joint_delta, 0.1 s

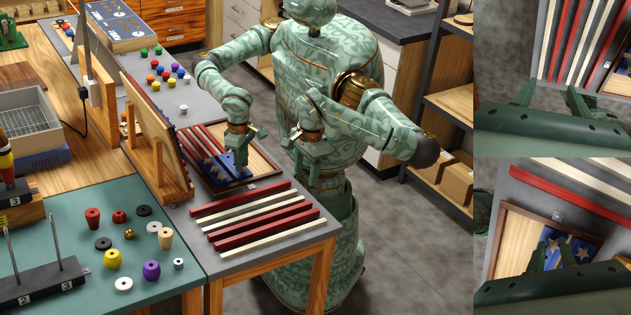R joints 96 -8 -84 81 123 -110 -1, 418 137 55, -6 9 -99, 81 58 0, 27. L joints 116 85 -83 127 156 -136 96, 360 378 162, -1 0 -100, 1 -100 0, 60. Torso joints 248. Base. Camera 1143 1408 1101, -40 -72 -57, -88 47 3

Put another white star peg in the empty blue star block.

R495501498502494503499473 B500500500
